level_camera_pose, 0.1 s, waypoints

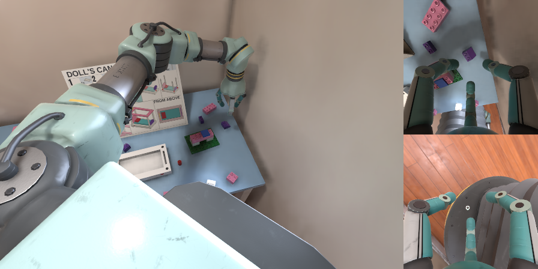R 131 1034 -303, -40 84 -38, -68 1 73, 60, tips 0 -38 147, 33 19 147, -33 19 147. L 114 562 549, 0 100 0, 90 0 44, 48, tips 0 32 147, 27 -16 147, -27 -16 146. Base. Head 34 54. Camera 1460, 0 81 59, 100 0 0
R533759174460584462432501573060t500500500i500500500m500500500 L528641387500600500590500544048t500500500i500500500m500500500 B500500500 E500500

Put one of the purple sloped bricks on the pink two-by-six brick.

R533758174460583461432501573059t500499500 L528654387500600500589500545048t500501500 E499500
